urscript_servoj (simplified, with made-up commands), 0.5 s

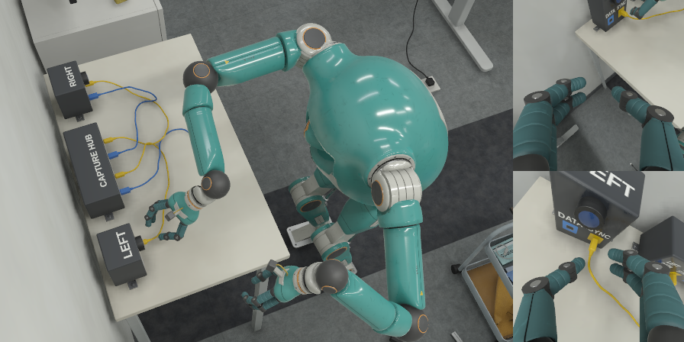R joints 117 30 -83 87 -131 83 -28, 640 41 86, 70 -8 -71, 29 -88 38, 32, tips 0 -27 145, 12 21 146, -12 23 147. L joints 33 65 29 129 -100 89 -98, 480 318 170, 62 -36 -70, -66 -72 -21, 34, tips 0 26 146, 12 -24 147, -12 -24 147. Torso joints 392. Base. Camera 696 732 1621, -21 -43 -88, -92 39 3
right: servoj([2.0394, 0.5151, -1.4552, 1.5211, -2.2894, 1.4552, -0.4842])
right: rq_move(191)
right: set_thumb([0.000, -0.027, 0.145])
right: set_index([0.012, 0.021, 0.146])
right: set_middle([-0.012, 0.023, 0.147])
left: servoj([0.5837, 1.1331, 0.5002, 2.2503, -1.7437, 1.5503, -1.7167])
left: rq_move(187)
left: set_thumb([0.000, 0.026, 0.146])
left: set_index([0.012, -0.024, 0.147])
left: set_middle([-0.012, -0.024, 0.147])
set_torso([0.392])
set_base([0.000, 0.000, 0.0000])

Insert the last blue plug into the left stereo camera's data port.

right: servoj([1.9578, 0.9312, -1.4050, 2.0377, -2.2552, 1.1392, -0.7600])
right: rq_move(186)
right: set_thumb([0.000, -0.026, 0.145])
right: set_index([0.012, 0.025, 0.147])
right: set_middle([-0.012, 0.025, 0.147])
left: servoj([0.5846, 1.1338, 0.4989, 2.2505, -1.7445, 1.5504, -1.7156])
left: rq_move(186)
left: set_index([0.012, -0.025, 0.147])
left: set_middle([-0.012, -0.025, 0.147])
set_base([0.000, 0.000, 0.0002])
